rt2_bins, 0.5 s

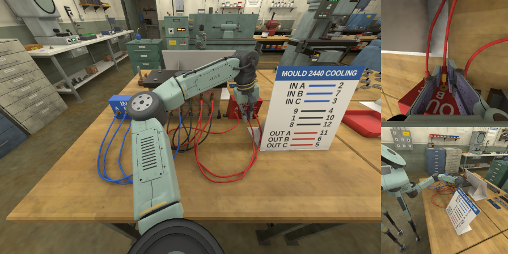R 632 -393 56, -9 -31 -95, 23 92 -32, 14. Base. Head -14 41. Camera 237 -21 406, 73 -19 -66, -25 -97 0

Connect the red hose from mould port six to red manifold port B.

0 142 124 127 128 128 128 255 128 128 128 128 128
